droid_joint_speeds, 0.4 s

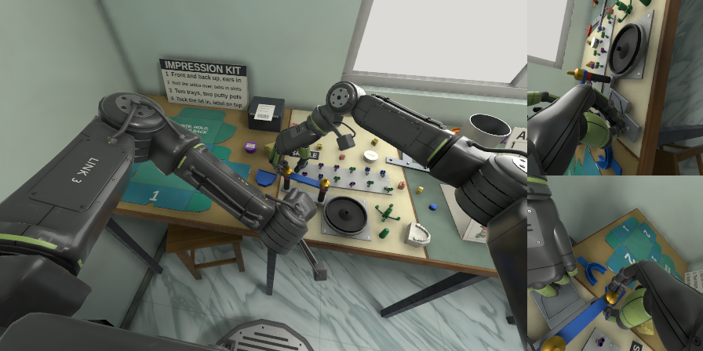R joints 78 17 -80 68 107 -69 -57, 512 17 95, 0 -1 -100, -20 98 0, 27, tips 15 26 124, 24 68 125, 7 67 125, -10 40 66, -21 39 59. L joints 86 13 -117 119 27 -81 75, 405 -3 26, 29 32 -90, -77 64 -2, 0, tips 10 -39 122, 22 -42 120, 7 -52 124, -10 -41 61, -22 -40 55. Torso joints 447. Base. Camera 98 12 561, 63 11 -77, 17 -98 0

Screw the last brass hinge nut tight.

[0.01, -0.18, 0.05, -0.33, 0.11, -0.35, -0.57, 0.73, 0.000, 0.000, 0.000, 0.000, 0.000, 0.000, 0.000, 0.000, 0.000, 0.000, 0.000, 0.000, 0.000, 0.000, 0.000, 0.00, 0.00, 0.00, 0.00, 0.00, 0.00, 0.00, 1.00, 0.000, 0.000, 0.000, 0.000, 0.000, 0.000, 0.000, 0.000, 0.000, 0.000, 0.000, 0.000, 0.000, 0.000, 0.000, 0.000, 0.000, 0.000, 0.000]
